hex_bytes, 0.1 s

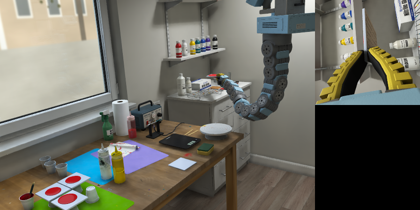R 443 431 2329, -22 -18 96, -4 98 18, 4. Base. Camera 716, -2 26 97, 100 8 0

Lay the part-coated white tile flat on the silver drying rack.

7BC84A84B80578380FFFF800800800
